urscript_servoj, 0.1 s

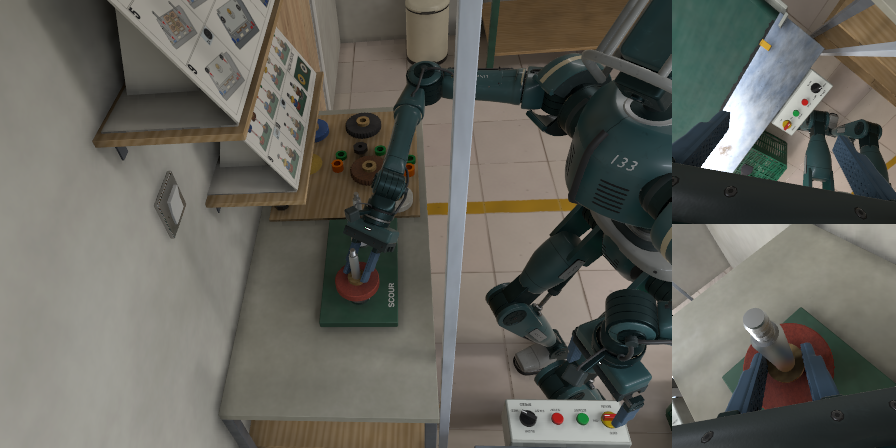R joints 91 37 -103 92 -111 37 32, 614 -88 908, 57 41 -72, 58 -81 0, 36. L joints -14 109 24 120 110 -89 36, 349 361 1012, 0 0 -100, 0 -100 0, 110. Torso joints 344. Base. Camera 781 654 1906, -13 -66 -74, -94 31 -12
servoj([1.5884, 0.6477, -1.7902, 1.6010, -1.9440, 0.6513, 0.5523]) # right
rq_move(171) # right
servoj([-0.2488, 1.8962, 0.4274, 2.0864, 1.9246, -1.5533, 0.6234]) # left
rq_move(0) # left
set_torso([0.344])
set_base([0.000, 0.000, 0.0000])

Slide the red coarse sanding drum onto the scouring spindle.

servoj([1.5243, 0.6385, -1.7976, 1.5761, -2.0094, 0.6077, 0.5740]) # right
rq_move(255) # right
servoj([-0.2482, 1.8950, 0.4264, 2.0873, 1.9233, -1.5538, 0.6235]) # left
